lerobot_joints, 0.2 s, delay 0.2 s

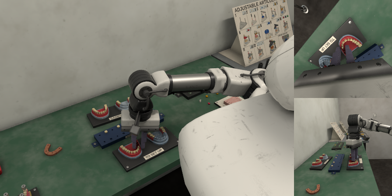R joints 44 97 -74 128 -75 94 -78, 583 145 40, 2 7 -100, 29 96 7, 16. Torso joints 458. Base. Camera -19 338 689, 75 -28 -60, -36 -93 -1
{"j1.pos": 44.1, "j2.pos": 97.4, "j3.pos": -74.4, "j4.pos": 127.7, "j5.pos": -75.1, "j6.pos": 93.5, "j7.pos": -77.7, "grip.pos": 15, "t1.pos": 458.3, "forward.pos": 0.0, "left.pos": 0.0, "turn_left.pos": 0.0}

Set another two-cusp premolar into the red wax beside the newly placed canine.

{"j1.pos": 44.1, "j2.pos": 99.2, "j3.pos": -72.8, "j4.pos": 126.1, "j5.pos": -73.1, "j6.pos": 94.3, "j7.pos": -73.9, "grip.pos": 15, "t1.pos": 458.7, "forward.pos": 0.0, "left.pos": -0.1, "turn_left.pos": 0.0}
